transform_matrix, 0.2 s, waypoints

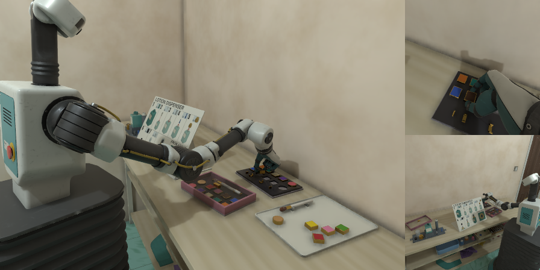R 733 -219 34, 0 41 -91, 94 -31 -14, 12, tips 14 29 124, 15 66 125, 7 45 63, -10 43 56, -22 41 51. Base. Camera -221 -853 534, 67 68 -30, 72 -70 1
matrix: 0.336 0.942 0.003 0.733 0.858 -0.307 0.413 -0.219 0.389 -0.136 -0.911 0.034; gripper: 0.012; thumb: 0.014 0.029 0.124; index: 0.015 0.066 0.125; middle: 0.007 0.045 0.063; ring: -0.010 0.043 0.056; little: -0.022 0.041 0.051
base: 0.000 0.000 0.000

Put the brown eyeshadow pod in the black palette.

matrix: 0.336 0.942 0.003 0.736 0.857 -0.307 0.413 -0.218 0.390 -0.136 -0.911 0.032; gripper: 0.000; thumb: 0.015 0.041 0.121; index: 0.017 0.054 0.122; middle: 0.007 0.044 0.063; ring: -0.010 0.042 0.056; little: -0.021 0.041 0.052
